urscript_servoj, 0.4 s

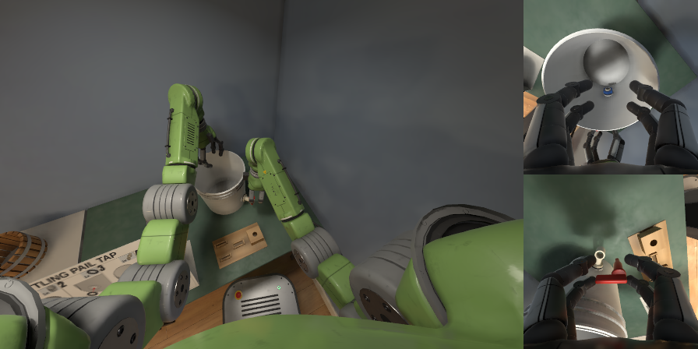R joints -20 -18 72 62 124 149 -30, 459 -41 188, 1 9 -100, -99 16 0, 40, tips 18 -28 147, 18 28 146, -18 31 147, -18 -30 147. L joints -7 24 62 28 117 157 -96, 600 120 278, -5 -7 -100, 80 -60 0, 52, tips 18 34 147, 18 -34 147, -18 -34 147, -18 34 147. Torso joints 723. Base. Camera 106 -11 820, 57 -9 -82, -15 -99 0
servoj([-0.3445, -0.3079, 1.2489, 1.0798, 2.1648, 2.6016, -0.5279]) # right
rq_move(175) # right
set_thumb([0.018, -0.028, 0.147]) # right
set_index([0.018, 0.028, 0.146]) # right
set_middle([-0.018, 0.031, 0.147]) # right
set_ring([-0.018, -0.030, 0.147]) # right
servoj([-0.1137, 0.4200, 1.0765, 0.4916, 2.0435, 2.7373, -1.6729]) # left
rq_move(150) # left
set_thumb([0.018, 0.034, 0.147]) # left
set_index([0.018, -0.034, 0.147]) # left
set_middle([-0.018, -0.034, 0.147]) # left
set_ring([-0.018, 0.034, 0.147]) # left
set_torso([0.723])
set_base([0.000, 0.000, 0.0000])

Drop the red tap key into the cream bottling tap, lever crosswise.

servoj([-0.3362, -0.1614, 1.0222, 1.1615, 2.1900, 2.5280, -0.0904]) # right
set_middle([-0.018, 0.014, 0.143]) # right
set_ring([-0.018, -0.015, 0.143]) # right
servoj([-0.1138, 0.4175, 1.0804, 0.4908, 2.0422, 2.7388, -1.6741]) # left
set_ring([-0.018, 0.033, 0.146]) # left
set_base([0.000, 0.000, -0.0004])
